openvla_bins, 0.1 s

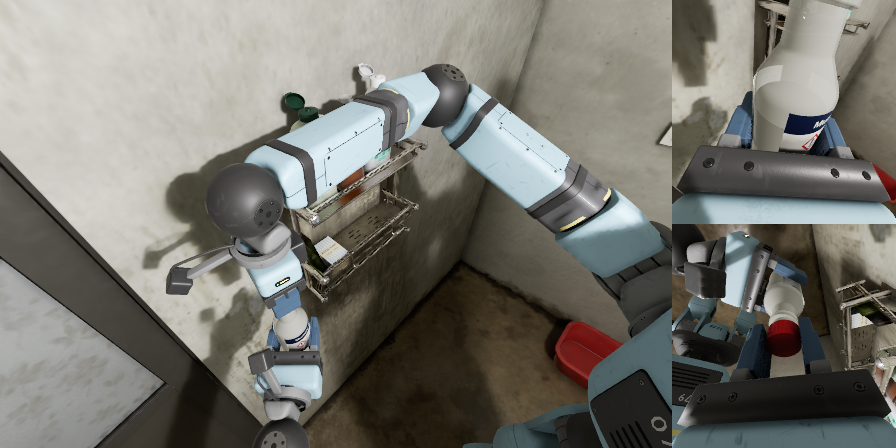R -80 101 431, 8 72 69, -55 -55 63, 33. L -69 181 525, 2 -70 72, 100 -4 -7, 54. Camera 1867, -8 -72 -69

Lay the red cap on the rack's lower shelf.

128 127 128 128 128 128 0 128 128 128 128 128 128 120
